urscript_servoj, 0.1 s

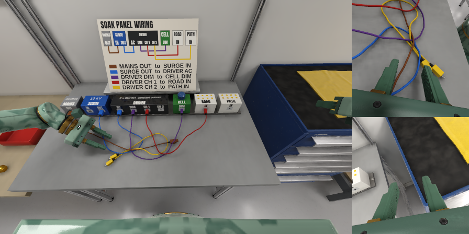R joints 93 104 -98 129 61 -54 -112, 426 -488 235, 74 -15 -65, -19 -98 0, 40. L joints 85 63 -120 87 -47 65 -132, 393 283 55, -13 -75 -64, -99 17 0, 40. Torso joints 393. Base. Head 0 52. Camera 123 0 562, 62 0 -79, 0 -100 0
servoj([1.6258, 1.8191, -1.7035, 2.2484, 1.0633, -0.9438, -1.9512]) # right
rq_move(163) # right
servoj([1.4862, 1.1067, -2.1027, 1.5135, -0.8220, 1.1364, -2.3107]) # left
rq_move(162) # left
set_torso([0.393])
set_base([0.000, 0.000, 0.0000])
set_head([-0.0007, 0.9077])

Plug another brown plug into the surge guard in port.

servoj([1.6255, 1.8176, -1.7040, 2.2459, 1.0635, -0.9425, -1.9522]) # right
servoj([1.4723, 1.0710, -2.0992, 1.5011, -0.8265, 1.1386, -2.3207]) # left
rq_move(190) # left
set_base([0.000, 0.000, -0.0004])
